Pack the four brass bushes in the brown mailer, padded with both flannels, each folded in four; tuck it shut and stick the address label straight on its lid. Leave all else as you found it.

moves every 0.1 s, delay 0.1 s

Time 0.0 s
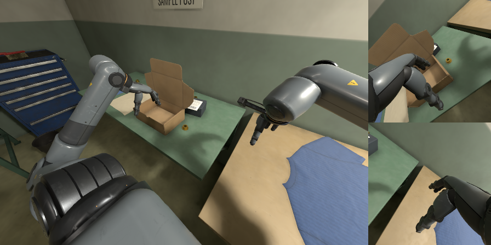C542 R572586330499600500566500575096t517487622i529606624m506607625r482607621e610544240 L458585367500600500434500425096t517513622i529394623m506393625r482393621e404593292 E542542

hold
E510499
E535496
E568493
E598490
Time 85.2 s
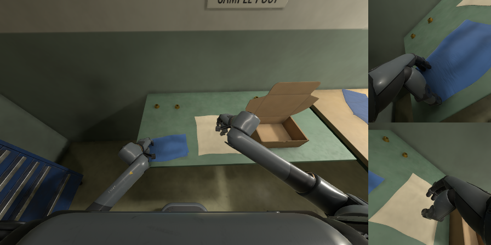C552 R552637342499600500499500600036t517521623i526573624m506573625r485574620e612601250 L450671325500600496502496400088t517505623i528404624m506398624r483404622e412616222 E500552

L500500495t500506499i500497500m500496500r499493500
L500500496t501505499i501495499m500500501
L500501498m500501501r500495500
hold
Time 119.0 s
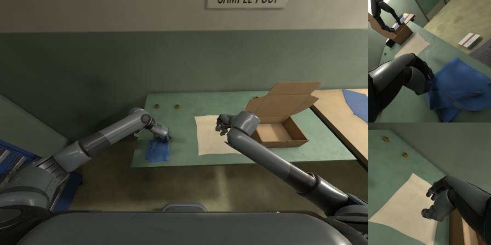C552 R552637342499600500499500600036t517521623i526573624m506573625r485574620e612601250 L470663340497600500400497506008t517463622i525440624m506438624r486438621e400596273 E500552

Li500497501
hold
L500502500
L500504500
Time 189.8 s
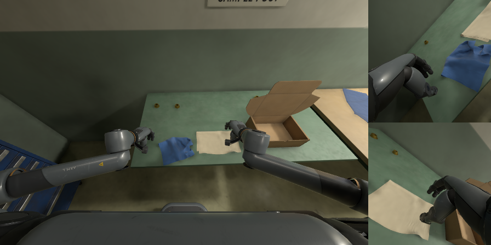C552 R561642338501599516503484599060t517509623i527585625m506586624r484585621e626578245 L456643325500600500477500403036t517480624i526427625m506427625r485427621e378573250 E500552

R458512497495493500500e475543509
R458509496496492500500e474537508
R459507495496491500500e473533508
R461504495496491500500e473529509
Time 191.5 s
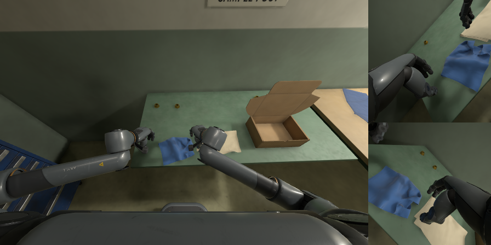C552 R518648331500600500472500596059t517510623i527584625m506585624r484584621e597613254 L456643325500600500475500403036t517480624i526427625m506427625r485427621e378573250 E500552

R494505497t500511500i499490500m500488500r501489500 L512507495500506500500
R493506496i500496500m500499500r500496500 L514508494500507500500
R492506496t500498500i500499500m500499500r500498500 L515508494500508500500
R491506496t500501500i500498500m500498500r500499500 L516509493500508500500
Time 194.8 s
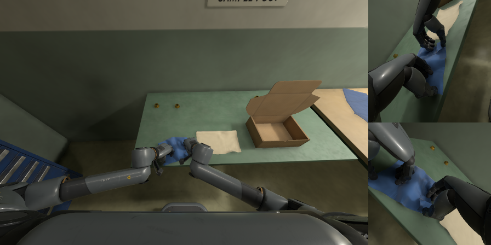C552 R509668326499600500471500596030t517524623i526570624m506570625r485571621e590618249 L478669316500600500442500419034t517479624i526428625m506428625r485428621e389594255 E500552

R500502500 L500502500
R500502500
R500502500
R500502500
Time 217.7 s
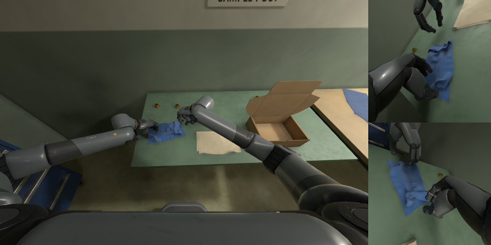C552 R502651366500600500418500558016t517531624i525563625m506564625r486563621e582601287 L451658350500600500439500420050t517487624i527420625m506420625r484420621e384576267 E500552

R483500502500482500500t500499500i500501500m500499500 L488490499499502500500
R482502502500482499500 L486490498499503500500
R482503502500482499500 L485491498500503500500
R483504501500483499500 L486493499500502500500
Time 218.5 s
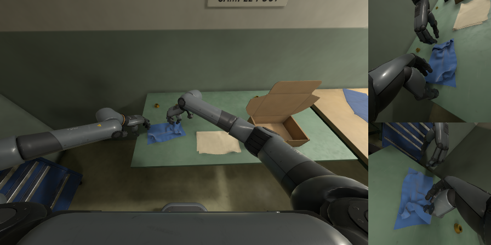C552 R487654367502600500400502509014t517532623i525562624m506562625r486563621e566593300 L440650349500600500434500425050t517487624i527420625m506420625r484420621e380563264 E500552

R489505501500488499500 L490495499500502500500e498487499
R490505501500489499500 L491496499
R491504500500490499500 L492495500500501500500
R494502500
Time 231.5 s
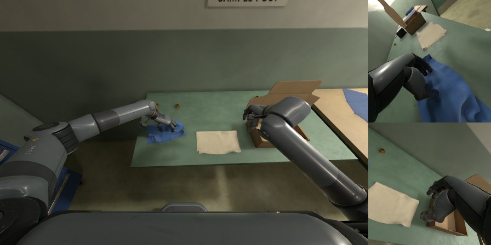C552 R577615336500600500514500599050t517513624i527580625m506580624r484580621e618595238 L474665361500600500400500494052t517488624i527419625m506419625r484419621e408581293 E500552

L500504500
L500505500
L500505501
L500505501
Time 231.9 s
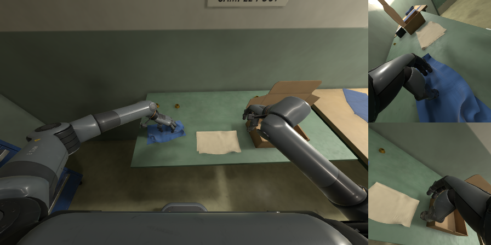C552 R577615336500600500514500599050t517513624i527580625m506580624r484580621e618595238 L474667361500600500400500494052t517488624i527419625m506419625r484419621e409582293 E500552

L500505500
L500505500
L500505500
L500505500
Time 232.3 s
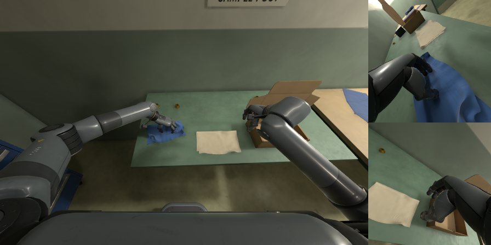C552 R577615336500600500514500599050t517513624i527580625m506580624r484580621e618595238 L474669361500600500400500494052t517488624i527419625m506419625r484419621e410583293 E500552

L500505500
L500500499
hold
hold
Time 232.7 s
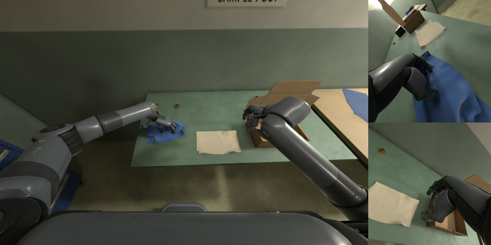C552 R577615336500600500514500599050t517513624i527580625m506580624r484580621e618595238 L474670361500600500400500494052t517488623i527420625m506419624r484419621e410583294 E500552

L500500500
hold
hold
L500501500
L500502500
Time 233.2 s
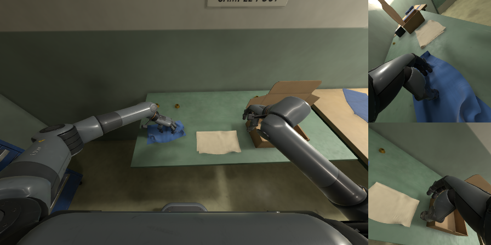C552 R577615336500600500514500599050t517513624i527580625m506580624r484580621e618595238 L474670361500600500400500494052t517488623i527419625m506419624r484419621e410583293 E500552

L500503500m500499500
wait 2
Lt500499500
hold
Li500499500m500499501
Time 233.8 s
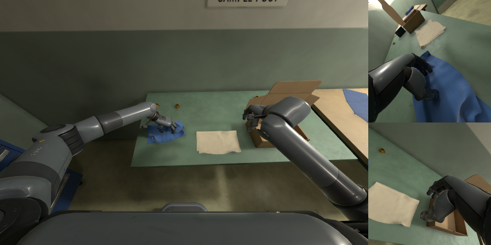C552 R577615336500600500514500599050t517513624i527580625m506580624r484580621e618595238 L474670361500600500400500494052t517488623i527419624m506419624r484419621e411583294 E500552

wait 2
Lt500494500i500505500m500504500r500505500
Lm500505500
Lr500505500
Lt500496500i500505500m500505500r500505500
L499503499t500496500m500505500r500505500
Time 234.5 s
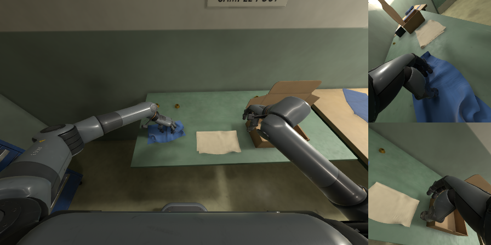C552 R577615336500600500514500599050t517513624i527580625m506580624r484580621e618595238 L474670361500600500400500494044t517484624i526424624m506424624r485424621e410583294 E500552

Lt500496500i500504500m500505500r500505500
Lt500496500i500504500m500505500r500505500
Lt500495500i500504500m500505500r500505500
Lt500495500i500504500m500505500r500505500
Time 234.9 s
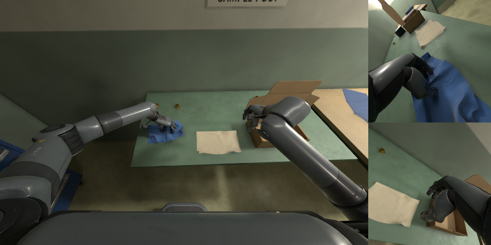C552 R577615336500600500514500599050t517513624i527580625m506580624r484580621e618595238 L474670361500600500400500494036t516481624i526428624m506430624r485430621e410583294 E500552

Lt500495500i500504500m500505500r500505500
Lt500494500i500504500m500505500r500505500
Li500504500m500505500r500505500
Lt501494500i500504500m500505500r500505500
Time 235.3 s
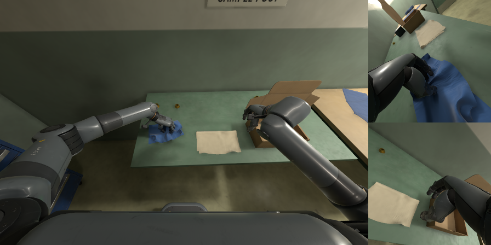C552 R577615336500600500514500599050t517513624i527580625m506580624r484580621e618595238 L474670361500600500400500494027t516477624i525433624m506435624r486436621e410583294 E500552

Lt501494500i500504500m500505500r500505500
Lt501493500i500504500m500505500r500505500
Lt500493499i500504500m500505500r500505500
Lt500493499i500504500m500505500r500505500
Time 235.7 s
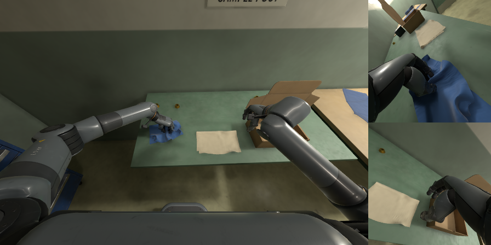C552 R577615336500600500514500599050t517513624i527580625m506580624r484580621e618595238 L474670361500600500400500494016t517472624i525438624m506441625r486442621e410583294 E500552

Lt500493500i500504500m500505500r500505500
Li500504500m500505500r500506500
Lt500495500i500504500m500505500r501506500
Lt500492499i500505500m500506499
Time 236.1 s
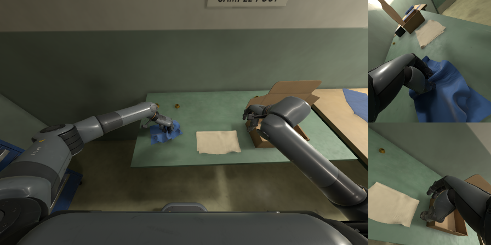C552 R577615336500600500514500599050t517513624i527580625m506580624r484580621e618595238 L474670361500600500400500494007t516467624i524442625m506446625r487449621e410583294 E500552

L500503500t501491499i500505500m500506499
Lt501497499i499505500m500501499
Li499507499
L499503499i499507499
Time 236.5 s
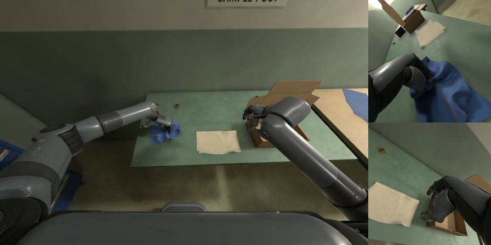C552 R577615336500600500514500599050t517513624i527580625m506580624r484580621e618595238 L474669361500600500400500494003t516466625i524445626m506448625r487452621e410583294 E500552

Lt501484495i499508497m500505498
Lt503471489i499514493m500508496
Lt506460481i498519489m500512494
L499503500
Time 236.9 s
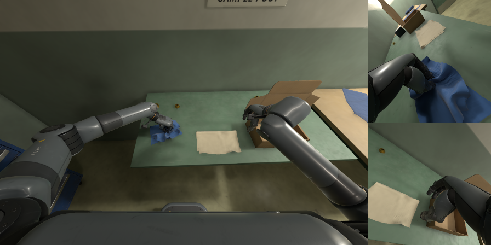C552 R577615336500600500514500599050t517513624i527580625m506580624r484580621e618595238 L474670361500600500400500494001t516466624i524448625m506448625r487452621e410583293 E500552

Lt506462482i498520490
hold
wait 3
L500499499
L500495499
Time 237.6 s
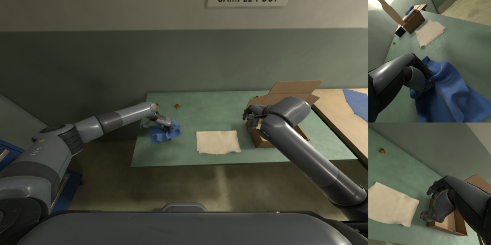C552 R577615336500600500514500599050t517513624i527580625m506580624r484580621e618595238 L474670361500600500400500494000t516464624i524446625m506448625r487452622e410583294 E500552

L500491500
L499487500
L500485500
L500486500
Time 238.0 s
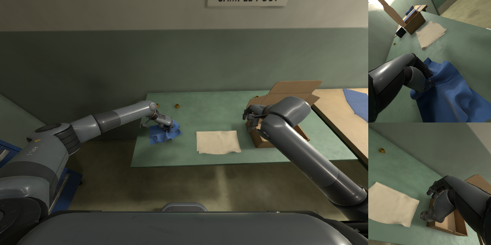C552 R577615336500600500514500599050t517513624i527580625m506580624r484580621e618595238 L474666361500600500400500494000t516463624i524446625m506447625r487452622e408582293 E500552

L500488500
L500491500
L500495500
hold
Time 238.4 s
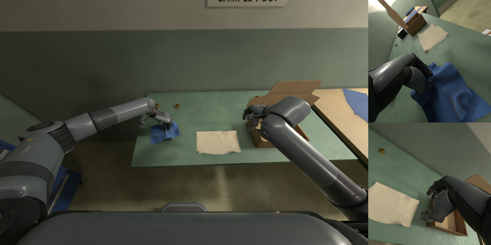C552 R577615336500600500514500599050t517513624i527580625m506580624r484580621e618595238 L474661361500600500400500494000t516463624i524446625m506447625r487452621e407579293 E500552

hold
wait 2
L500495500
L500490500
L500487500
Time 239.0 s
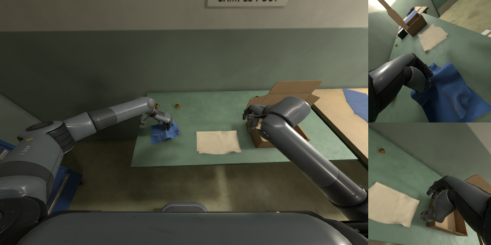C552 R577615336500600500514500599050t517513624i527580625m506580624r484580621e618595238 L474660361500600500400500494000t516463624i524446625m506447625r487452621e406579293 E500552

L500486500
L500484500
L500484500
L500487500e496490501
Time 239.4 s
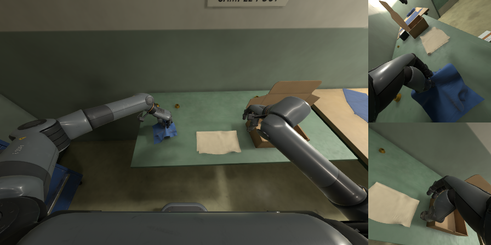C552 R577615336500600500514500599050t517513624i527580625m506580624r484580621e618595238 L474653361500600500400500494000t516463624i524446625m506447625r487452621e404576292 E500552

L501489500
hold
L500498499
hold
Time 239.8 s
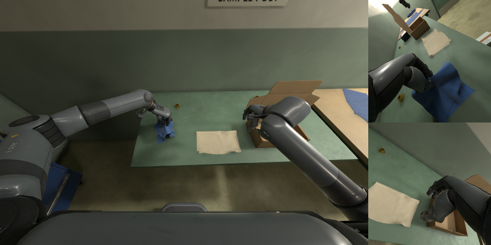C552 R577615336500600500514500599050t517513624i527580625m506580624r484580621e618595238 L474649361500600500400500494000t516463624i524446625m506447625r487452621e403573293 E500552

L500500500
hold
hold
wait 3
L500493500
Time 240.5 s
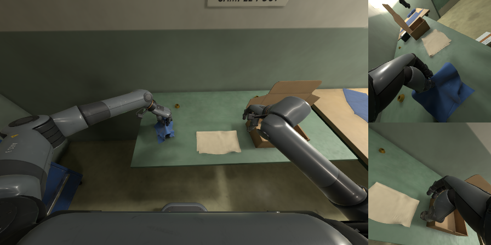C552 R577615336500600500514500599050t517513624i527580625m506580624r484580621e618595238 L474649361500600500400500494000t516463624i524446625m506447625r487452621e403573293 E500552

L500486500
L500483500
L500483499
L500482499
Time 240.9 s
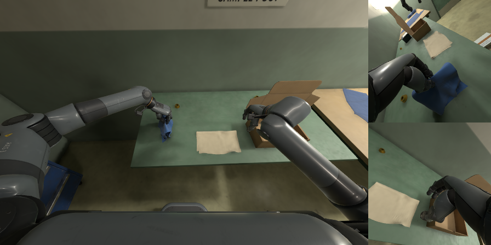C552 R577615336500600500514500599050t517513624i527580625m506580624r484580621e618595238 L474643361500600500400500494000t516463624i524446625m506447625r487452621e402571292 E500552

L500482500
L500480499
L499480496
L499483494500496500500
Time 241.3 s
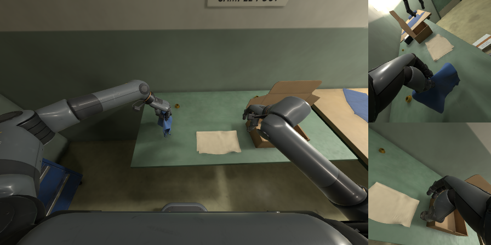C552 R577615336500600500514500599050t517513624i527580625m506580624r484580621e618595238 L474635360500600500400500494000t516463624i524446625m506447625r487452621e400568292 E500552

L499486494500491500500
L498488493500489500500
L498489492500488500500e488488490
L498490491499486500500e487487488
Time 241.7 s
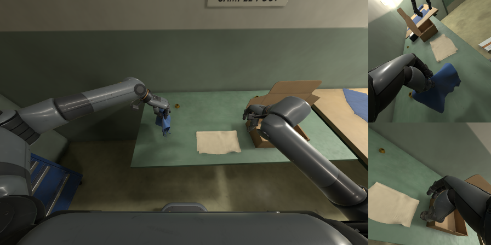C552 R577615336500600500514500599050t517513624i527580625m506580624r484580621e618595238 L473629358500600500402500481000t516463624i524446625m506447625r487452621e395564288 E500552

L498490491500486500500e487488487
L498490490500486500500e488490487
L498490489500486500500e489491487
L497491489500486500500e490490488
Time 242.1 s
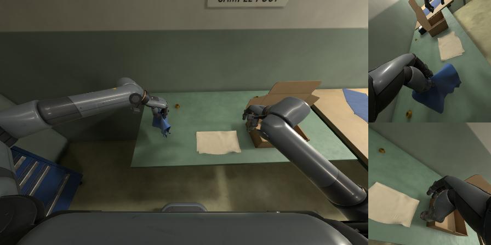C552 R577616336500600500514500599050t517513624i527580625m506580624r484580621e618595238 L472625354500600500408500460000t516463624i524446625m506447625r487452621e390559283 E500552

L497491489500486500500e491493488
L498489490500486500500e491495487
L498490490500486500500e493496489
L498491491500487500500e493496489
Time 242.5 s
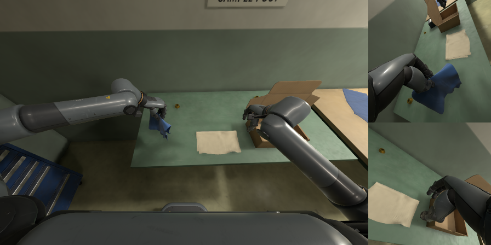C552 R577616336500600500514500599050t517513624i527580625m506580624r484580621e618595238 L471620349499600500419500442000t515463624i524446625m506447625r487452622e386555278 E500552

L499491491500488499500e494496490
L498492492500488500500
L498493492499489500500
L498493492499490500500
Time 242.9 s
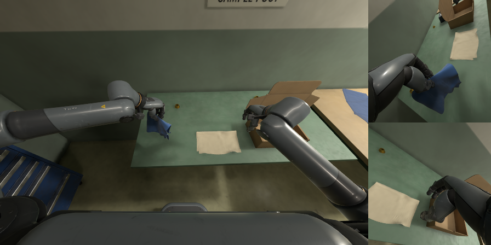C552 R577616336500600500514500599050t517513624i527580625m506580624r484580621e618595238 L471616345500600500431500428000t515463624i524446625m506447625r487451622e383554274 E500552

L499493492500490500500
L499494493500491500500
L499494494500492500500
L498494494500492500500
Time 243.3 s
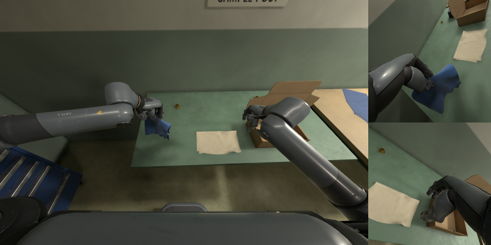C552 R577616336500600500514500599050t517513624i527580625m506580624r484580621e618595238 L470614342500600500442500419000t515463624i524446625m506447625r487451622e382553271 E500552

L498495495500492500500
L500497497
L500499499
hold
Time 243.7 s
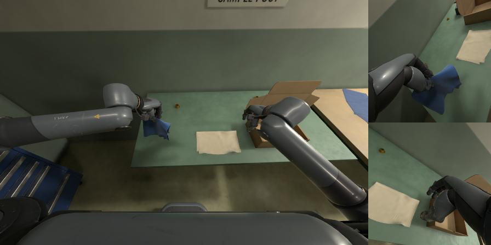C552 R577616336500600500514500599050t517513624i527580625m506580624r484580621e618595238 L470612340500600500449500414000t515463624i524446625m506447625r487451622e381553270 E500552

hold
hold
hold
hold
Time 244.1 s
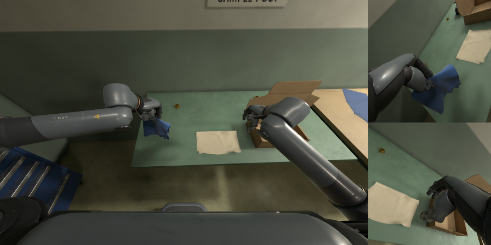C552 R577616336500600500514500599050t517513624i527580625m506580624r484580621e618595238 L470612340500600500449500414000t515463624i524446625m506447625r487451622e381553269 E500552

hold
hold
hold
hold
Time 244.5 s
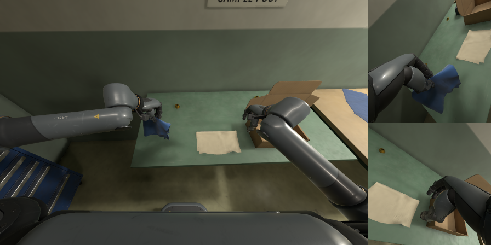C552 R577616336500600500514500599050t517513624i527580625m506580624r484580621e618595238 L470612340500600500449500414000t515463624i524446625m506447625r487451622e381553270 E500552

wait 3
B500500497
B500500485
B500500466
R502500499 L502499500 B500500449
B500500442
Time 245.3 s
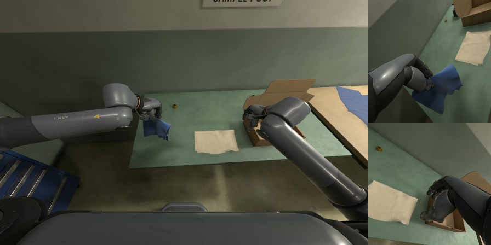C552 R577616336501600500514500599050t517513624i527580625m506580624r484580621e619595238 L470612340500600500449500414000t515463624i524446625m506447625r487451622e382553269 E500552

B500500447
B500500459
B500500478
R497499500 B501500492
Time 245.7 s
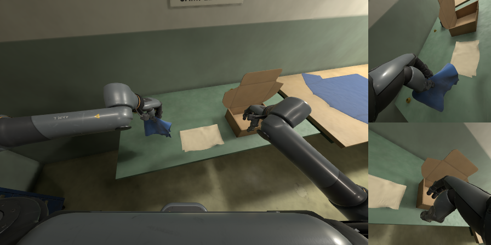C552 R577616336500600500514500599050t517513624i527580625m506580624r484580621e617595237 L470612340500600500449500414000t515463624i524446625m506447625r487451622e381553270 E500552

R497499501 L497500500 B504500492
B509500480
R502501501 L501501501 B514500465
L503501502 B518499452
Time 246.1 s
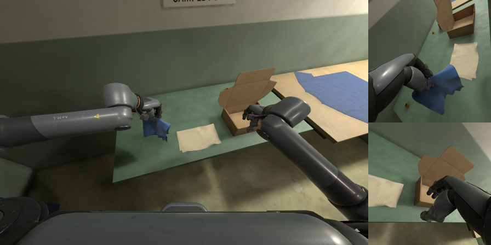C552 R577615337501600500514499599050t517513624i527580625m506580624r484580621e619595239 L470612341500600500449500414000t515463624i524446625m506447625r487451622e382553270 E500552

B521499443
L502500501 B524498437
R501500499 B526498432
B528498426
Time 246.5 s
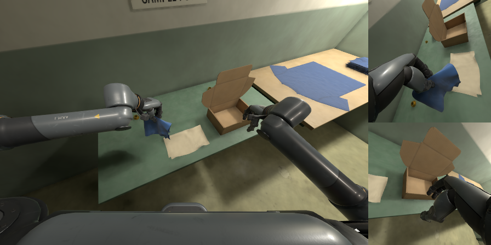C552 R577616336500600500514500599050t517513624i527580625m506580624r484580621e618595237 L470612340500600500449500414000t515463624i524446625m506447625r487451622e381553270 E500552

B530498424
B531498422
B530497422
B529497424
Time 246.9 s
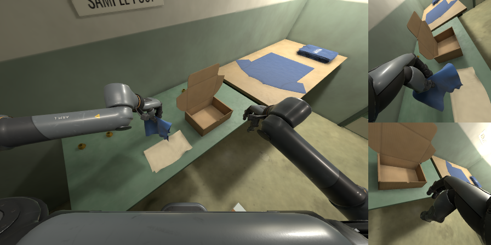C552 R577616336500600500514500599050t517513624i527580625m506580624r484580621e618595237 L470612340500600500449500414000t516463624i524446625m506447625r487451622e382553270 E500552

B528498430
B525498438
B522498444
B519499452
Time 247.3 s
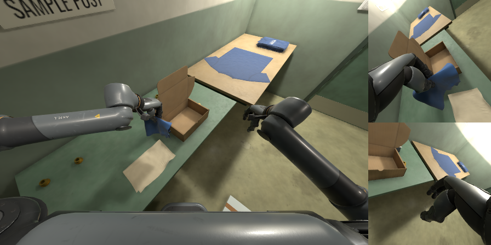C552 R577616336500600500514500599050t517513624i527580625m506580624r484580621e618595237 L470612340500600500449500414000t516463624i524446625m506447625r487451622e381553270 E500552

R499499499 B516499463
L499499499 B511499473
B506499483
R498499499 L498499498
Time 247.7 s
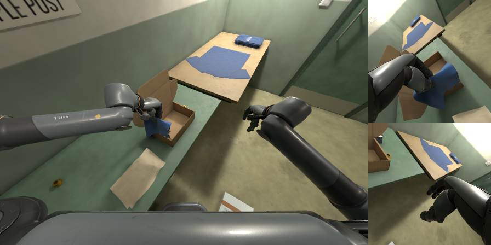C552 R577616336500600500514500599050t517513624i527580625m506580624r484580621e618595237 L470612340500600500449500414000t516463624i524446625m506447625r487451622e381553269 E500552

hold
hold
hold
hold
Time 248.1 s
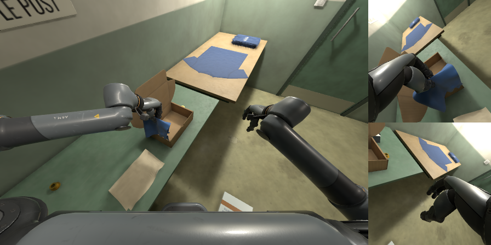C552 R577615336500600500514500599050t517513624i527580625m506580624r484580621e618595238 L470612341500600500449500414000t516463624i524446625m506447625r487451622e381553270 E500552

hold
hold
hold
hold
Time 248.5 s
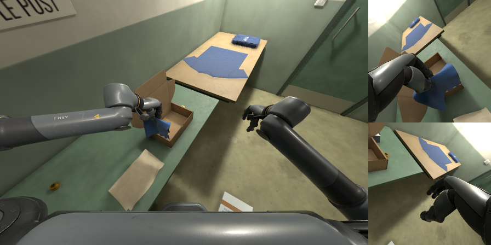C552 R577616336500600500514500599050t517513624i527580625m506580624r484580621e618595238 L469612340500600500449500414000t516463624i524446625m506447625r487451622e381553269 E500552

hold
B500500500
hold
hold
